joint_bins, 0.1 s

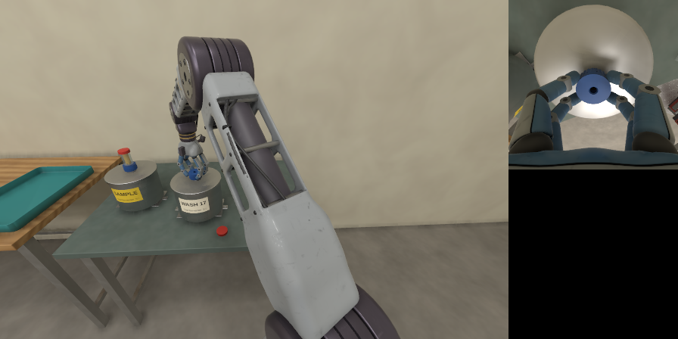R joints 11 42 75 0 63 144, 955 -124 200, 0 0 -100, -91 -42 0, 38, tips 19 -26 146, 18 27 146, -18 27 146, -18 -26 146. Torso joints 358. Base. Head -42 31. Camera 297 130 613, 64 -57 -52, -67 -75 0

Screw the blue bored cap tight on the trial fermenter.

129 121 134 126 127 129 102 128 125 128 128 131 128 128 132 128 128 123 128 128 128 128 128 128 128
